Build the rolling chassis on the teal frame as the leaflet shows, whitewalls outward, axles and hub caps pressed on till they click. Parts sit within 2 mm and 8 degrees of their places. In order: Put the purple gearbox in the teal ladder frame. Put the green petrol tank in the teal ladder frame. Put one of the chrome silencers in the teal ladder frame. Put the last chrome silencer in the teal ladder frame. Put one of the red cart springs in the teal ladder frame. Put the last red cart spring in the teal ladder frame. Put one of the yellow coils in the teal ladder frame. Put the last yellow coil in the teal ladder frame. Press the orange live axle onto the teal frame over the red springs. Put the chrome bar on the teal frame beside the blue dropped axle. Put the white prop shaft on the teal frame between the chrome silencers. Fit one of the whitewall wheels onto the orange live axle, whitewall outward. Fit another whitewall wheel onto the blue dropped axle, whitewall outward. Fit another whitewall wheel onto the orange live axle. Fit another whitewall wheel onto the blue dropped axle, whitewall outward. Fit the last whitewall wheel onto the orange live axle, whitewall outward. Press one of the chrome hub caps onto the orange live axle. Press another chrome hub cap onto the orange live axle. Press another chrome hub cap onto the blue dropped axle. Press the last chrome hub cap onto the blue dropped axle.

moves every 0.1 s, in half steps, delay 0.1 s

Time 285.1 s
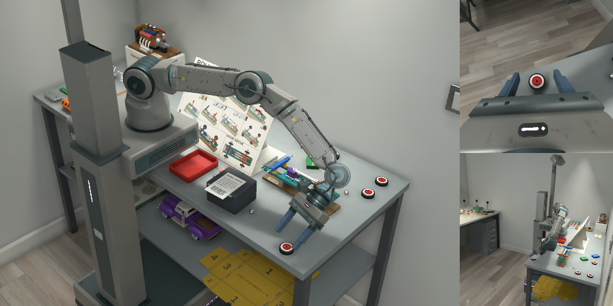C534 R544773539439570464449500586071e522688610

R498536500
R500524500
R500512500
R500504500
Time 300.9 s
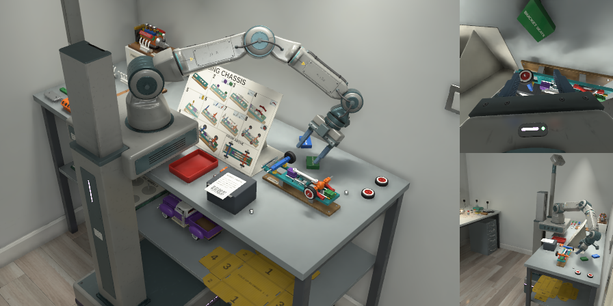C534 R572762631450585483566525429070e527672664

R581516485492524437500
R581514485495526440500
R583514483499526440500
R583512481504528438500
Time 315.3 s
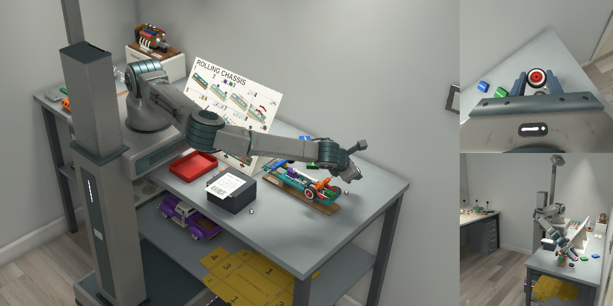C534 R600754605552566555530546416041e483693568

R428432500536546544500e437426476
R430432500534548544500e437428482
R430434502534548542500e437436486
R430442500534548540500e435444488
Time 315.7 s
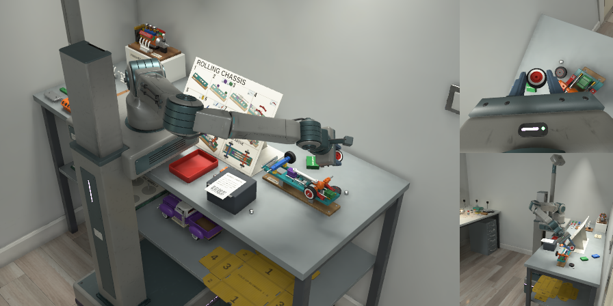C534 R585740605550568553484567428041e469678564

R430458500534550540500e438448492
R430476500532550540500e440456495
R430492502532550540500e444460499
R430510502532550540500e448474497
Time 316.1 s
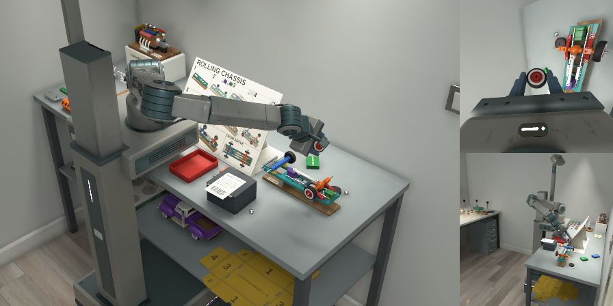C534 R570734604549571551442570458041e456668562

R430524500532550540500e452476499
R430538500532552540500e454486497
R430548500532552540500e460486500
R430550500530552538500e462484502
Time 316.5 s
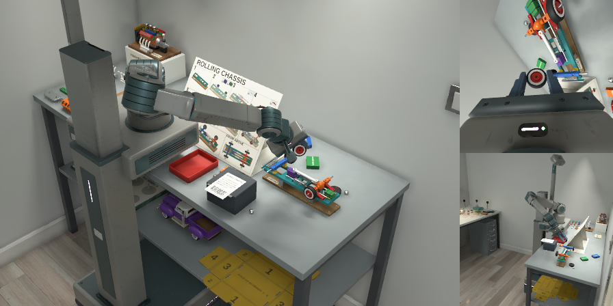C534 R555741604546573549416554499041e446664562

R430552500528554538500e464484504
R430552502528554538500e470482506
R430552500528554538500e470486504
R434550500528552536500
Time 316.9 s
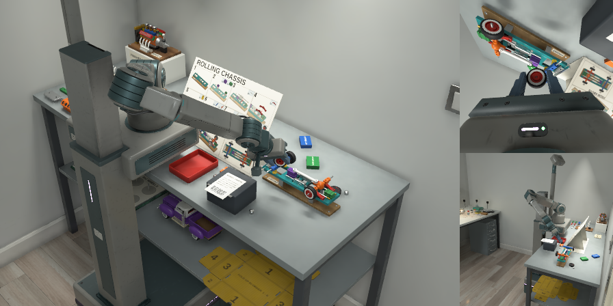C534 R541752604545576547413525542041e439661563

R438546500524548531500
R452542503520538527500e492490504
R467540508515530521500e500504498
R489534511509516513500
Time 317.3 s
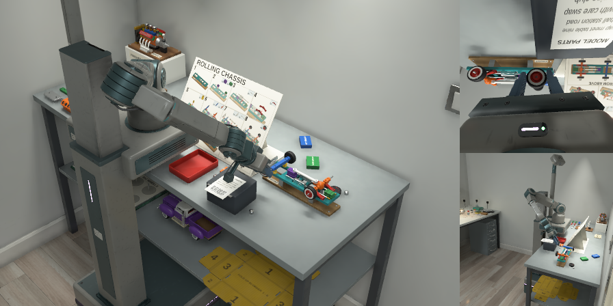C534 R530761605543578545427500568041e437659563

R505526514502506504500
R509514511
hold
hold
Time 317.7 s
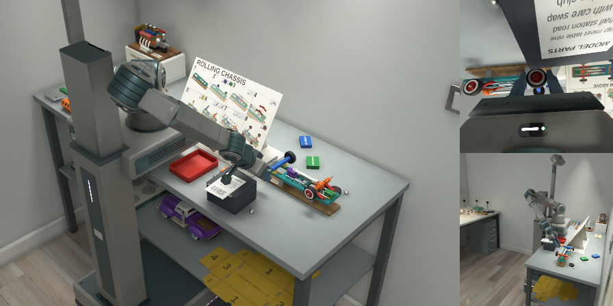C534 R531764607542579545429498570041e441660563

hold
R500500500
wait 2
R502500502
R506500506
R508500506
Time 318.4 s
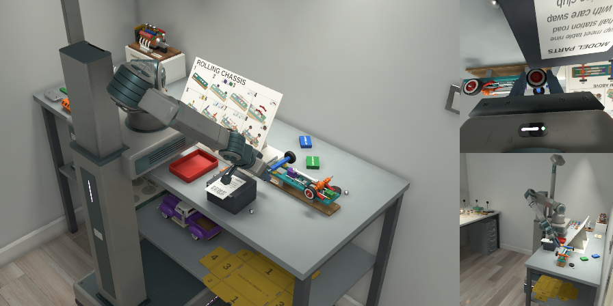C534 R531764607542579545429498570041e441660563

R508500508
R510500509
R509500511
R513500513
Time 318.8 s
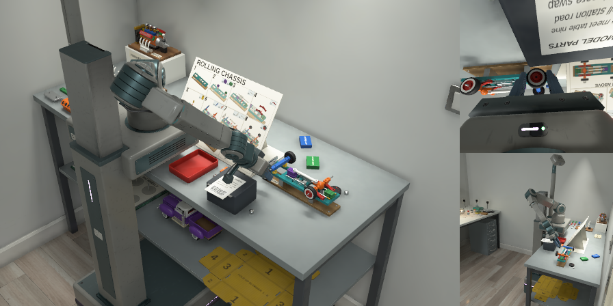C534 R533764609542579545429498570041e444659564

R513500515
R513500515
R513500513
hold
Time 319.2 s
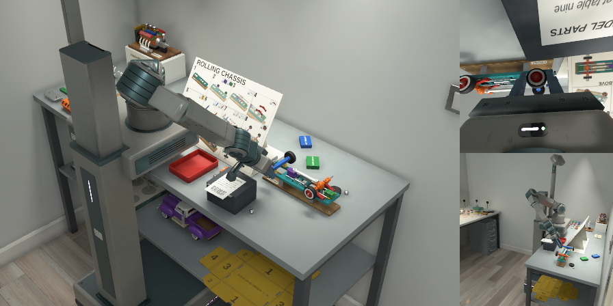C534 R536764612542579545429499570041e448658565

hold
R502502502
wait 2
R502500502500500500513
hold
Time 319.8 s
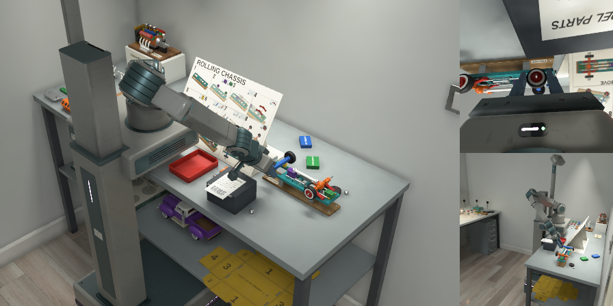C534 R536764612542579545429498570054e448658565

hold
hold
hold
hold
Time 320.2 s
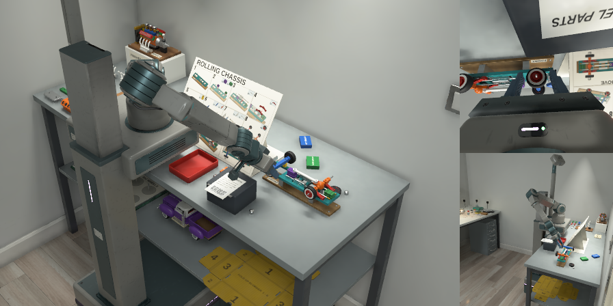C534 R536764613542579545428498570054e449658565

hold
R492488492
R483472485
R463462478494500504500
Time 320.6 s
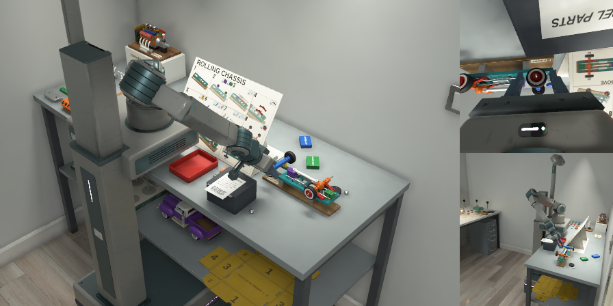C534 R535763611542579545428498570054e445657565

R443460477485498509504
R421464477475496517500
R401468478467494524500
R393470480464494528500
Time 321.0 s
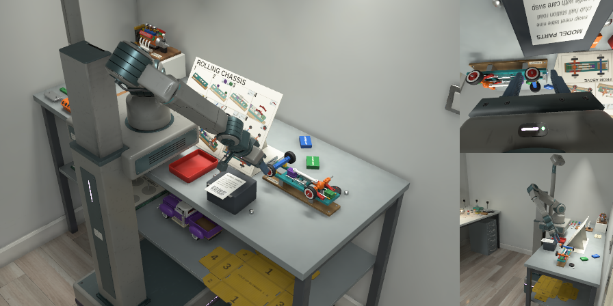C534 R522755606535587535427502569058e439637577

R397470480464494526500
R409476481471496522500
R427480486477496519500
R449486489483496515500
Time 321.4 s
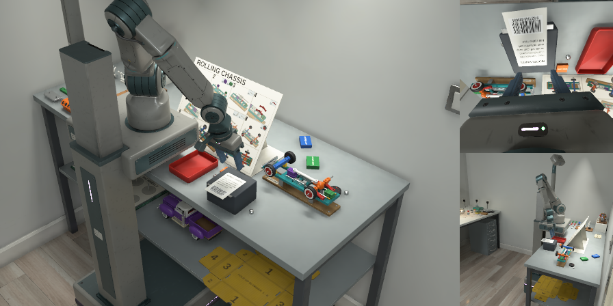C534 R502749602519597514424505565058e439619597

R466490492487498511500
R482494497
R494498500
hold
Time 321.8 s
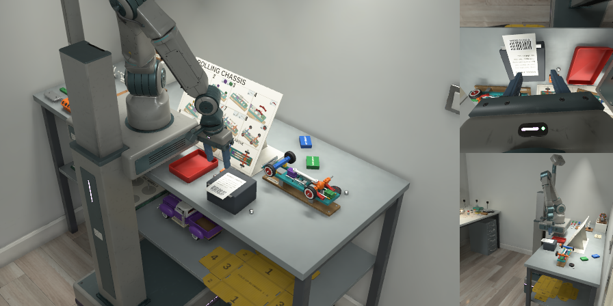C534 R496747600512599507423505564058e439615603

hold
hold
hold
B500500502
B499500508
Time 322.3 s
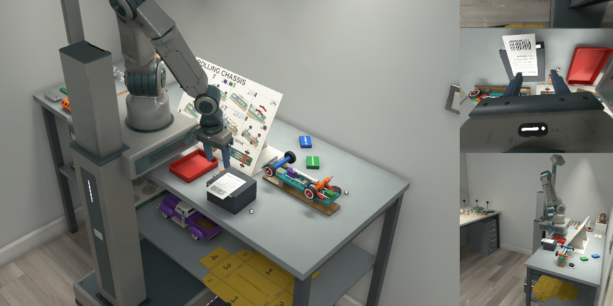C534 R496747600512599507423505564058e439615603

B497500517
B495500526
B494500535
B492500543
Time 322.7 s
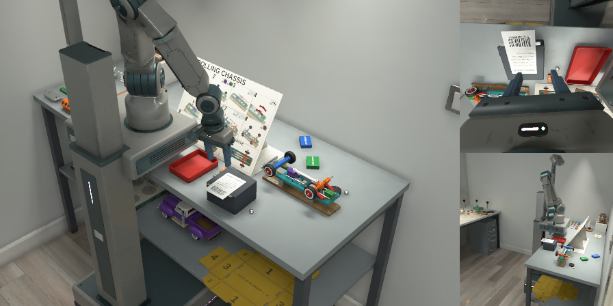C534 R497747603512599507420505560058e441615603

B491500550
R500500500 B490499556
B489499563
R502500502 B487499569
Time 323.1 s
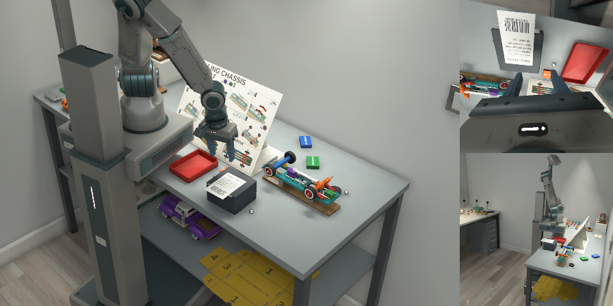C534 R499747611511599509412505547058e444615602

B486499573
R500500500500498500500 B486499577
B485499581
B485499584
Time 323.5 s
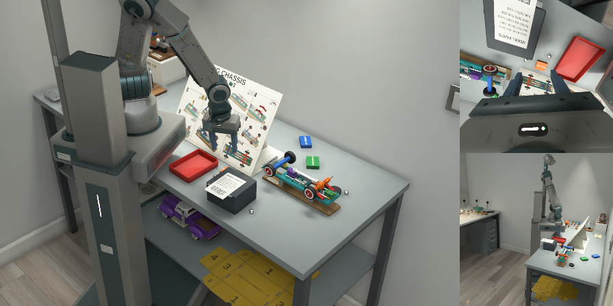C534 R500747623508599511404505526058e448615602

B484499586
B484499587
B484498587
B485498585
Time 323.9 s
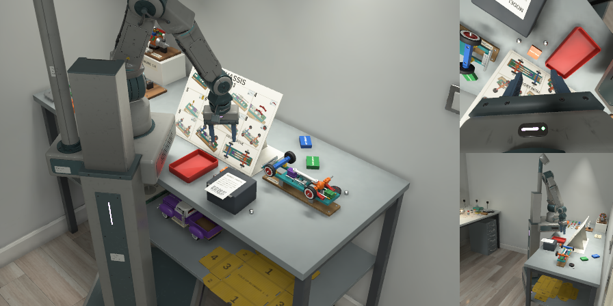C534 R498747637505599513400505501058e453615604

B485498582
B486499578
B486499575
B487499571
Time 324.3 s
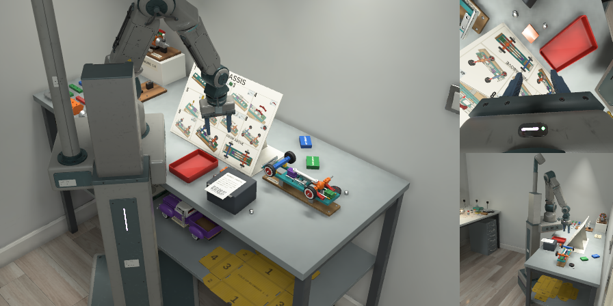C534 R493747649502599514403505478058e457615606

B488499566
B489499559
B491499552
B492499545
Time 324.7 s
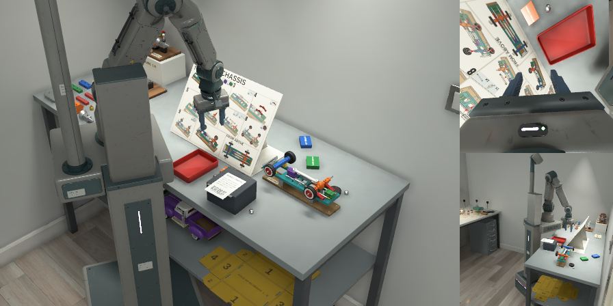C534 R487747657499599514409505460058e460615609

B493499537
B494499529
R500500498500502500500 B496499520
B498499511
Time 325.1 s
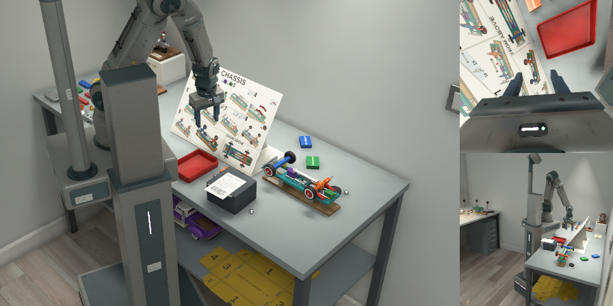C534 R483747661498599514413505451058e461615610

R500500500 B498499503
B491499498
B479499493
B466500487
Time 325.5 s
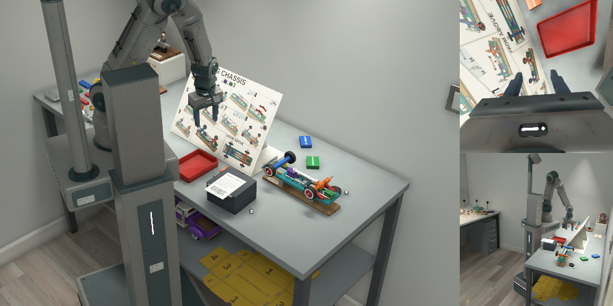C534 R484747660498599513413505450058e462615607

B454500480
B445501476
R502498498 B438501475
B435502473
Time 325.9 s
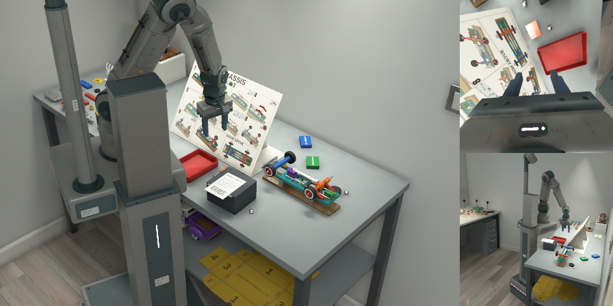C534 R495747639499599514411505454058e472615585

B434502475
B435502476
B439502479
B447502480
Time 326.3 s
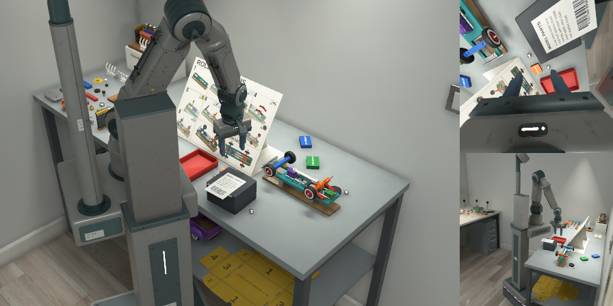C534 R509747610499599514409505460058e482615557

B456502484
B467501489
B479501495
hold
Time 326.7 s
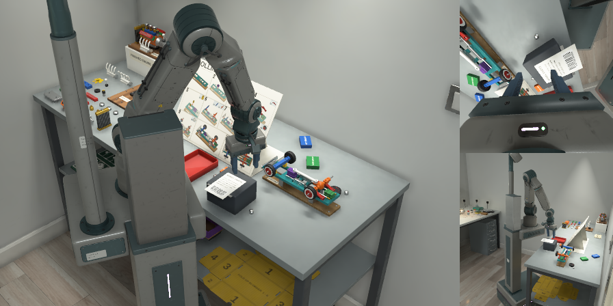C534 R517747590500599514407505464058e487615542

hold
hold
hold
R500500498
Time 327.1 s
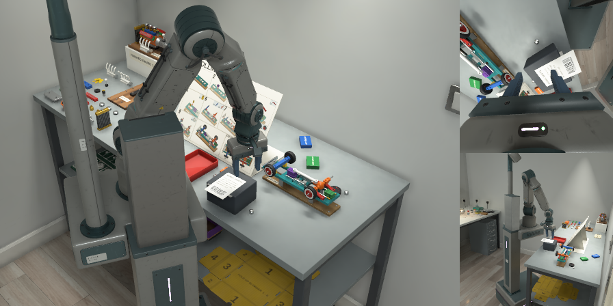C534 R517747590500599514407505464058e487615542

hold
hold
hold
R518500505494500498500 B500500500
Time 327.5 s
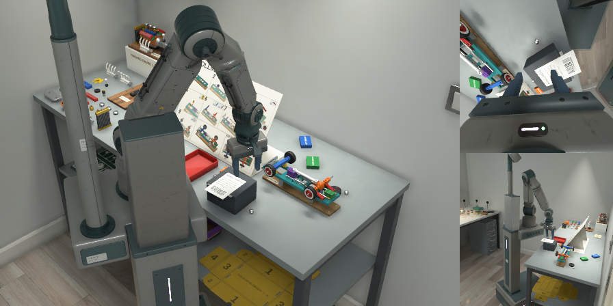C534 R517747590500599514407505464058e487615542

R539500512486500493500
R563500522476500491500
R579500527471498488500
R596500530463498486500e556528577
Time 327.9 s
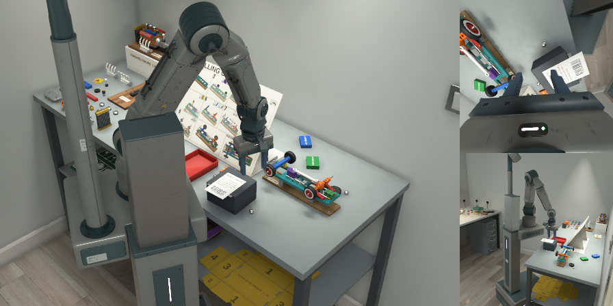C534 R526747593505600502407505463058e493616553

R610498534459500484500e564540580
R616498537457500484500e567550584
R616496537455498483500e567560588
R616496537455498483500e565570590
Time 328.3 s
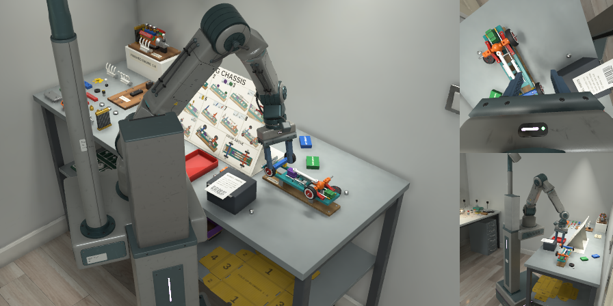C534 R548747600515595473408504460058e506626570

R616502539455498483500e561580592
R612518536457500484500e559596596
R602540534459500486500e553610595
R583566527467498488500e547618585
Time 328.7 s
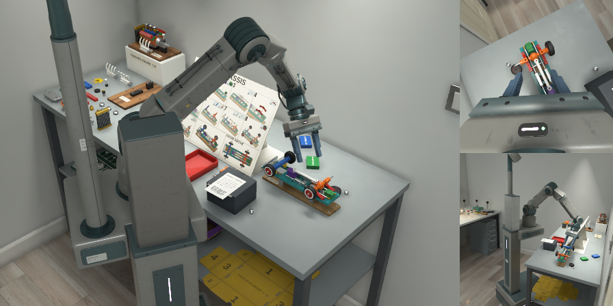C534 R572750608526579445409501459058e518646590

R563584520475498491500e538616568
R543584513482500493500
R530574508488500495500
R518556503
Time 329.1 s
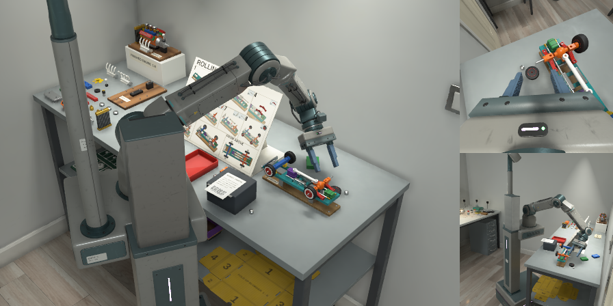C534 R584766612530567432409499459058e525668602

R510536501498498498500
R506518500
hold
R500502500500500500500
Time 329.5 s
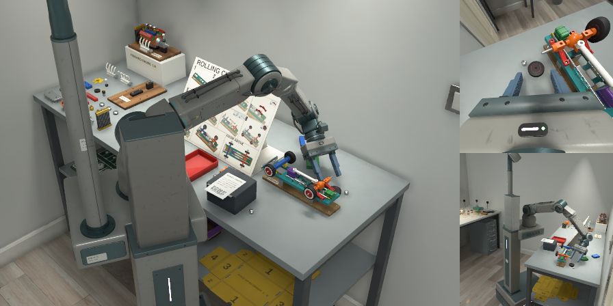C534 R586772613532565431409500458058e525673604

hold
R498500500
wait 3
R502498498
hold
R502498498
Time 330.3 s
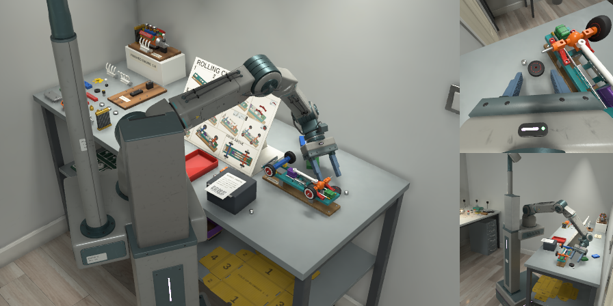C534 R586772613532565431409500458058e525672603

hold
hold
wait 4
R505510488500498500500
R509522476
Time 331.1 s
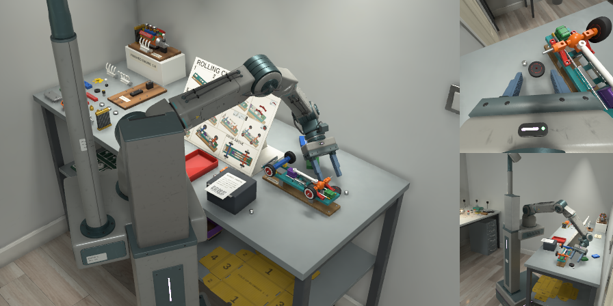C534 R587773611532565431410500457058e526673603

R512528469500498500500
R514528471500496500500
R511522475
R509516482
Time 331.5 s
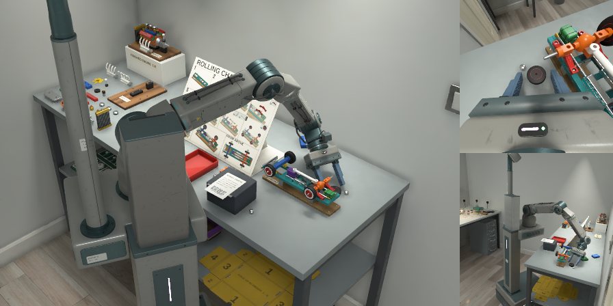C534 R589778606533565432410499456058e527675601

R505508490
hold
hold
R500500500500500500474
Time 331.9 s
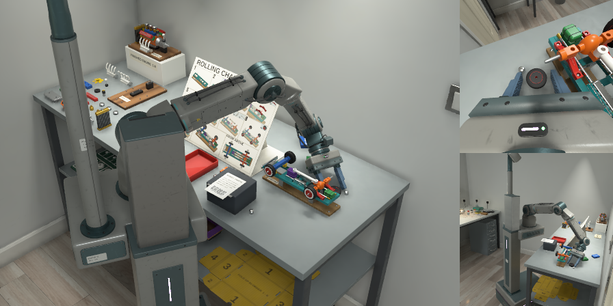C534 R590779604533565432410499456058e528676600

hold
hold
hold
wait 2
R493486514
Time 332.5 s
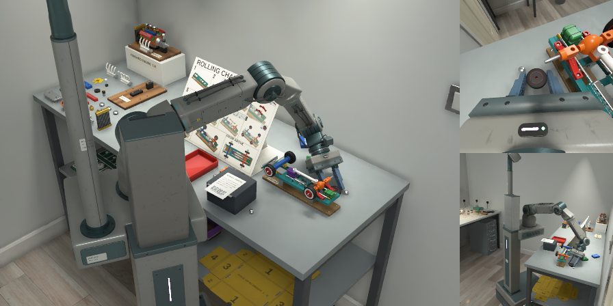C534 R590779604533565432410499456042e528676600

R488474527504502500500
R488462533516506505500
R492458528530512508500
R501456520543516513500e510448432
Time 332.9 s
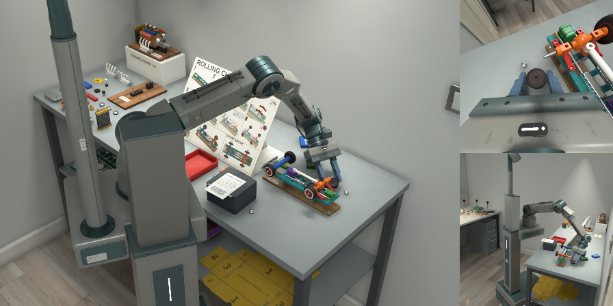C534 R588773610528573438409501460042e527669598

R505458518549520515500e513456417
R505458516551522517500
R505458516551524515500
R506464508553526511500
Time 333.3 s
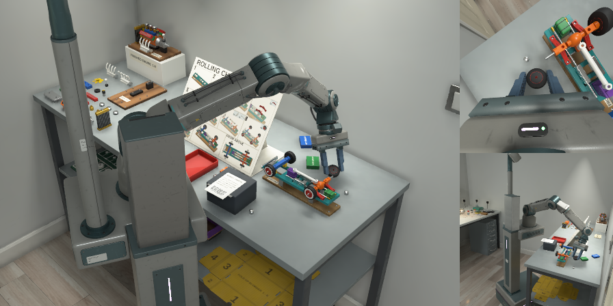C534 R588764614511593465403502476042e529661581

R504470496556528503500
R503480484558530497500
R501486476559532491500
R500492472557536491500
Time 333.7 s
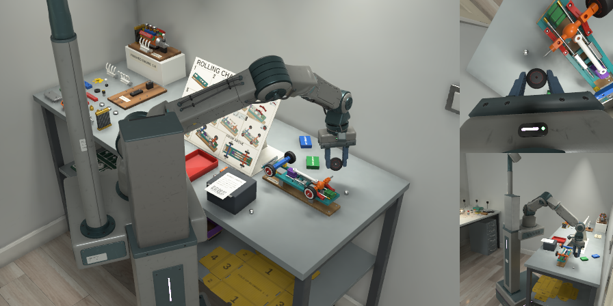C534 R589759612509600503400509499042e528654559

R499494474557538491500
R497500482553546491500
R495508490546554493500
R492512496544554497500
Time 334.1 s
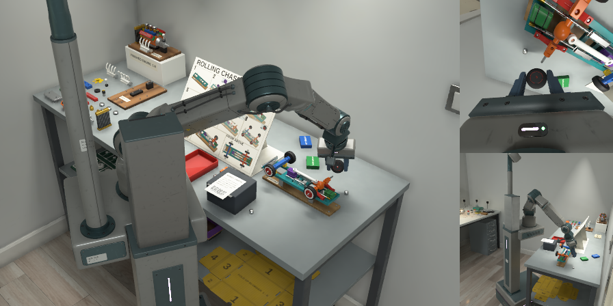C534 R589759608521591535407508536042e524650542

R492512496542552498500
R494510494540544500500
R494506496534536500500
R496504498524526501500
